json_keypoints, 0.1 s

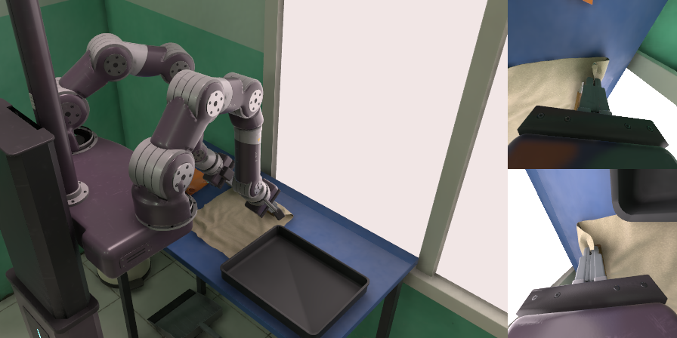R 493 -117 35, 60 10 -79, -80 2 -61, 2. L 498 38 36, 59 -20 -79, 81 8 58, 2. Base. Camera -444 -913 1041, 60 56 -58, 69 -72 1
{"right": {"points": [420.1, -129.3, 130.3, 501.3, -117.1, 42.1, 483.9, -116.6, 28.9]}, "left": {"points": [427.5, 62.0, 129.9, 506.6, 39.2, 42.0, 489.0, 37.5, 29.3]}, "base": [0.0, 0.0, 0.000]}

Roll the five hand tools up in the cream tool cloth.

{"right": {"points": [419.8, -128.6, 130.3, 506.2, -116.5, 46.1, 478.5, -115.7, 25.0]}, "left": {"points": [428.3, 61.8, 128.9, 512.7, 39.5, 44.8, 484.6, 36.8, 24.5]}, "base": [0.0, 0.1, 0.000]}
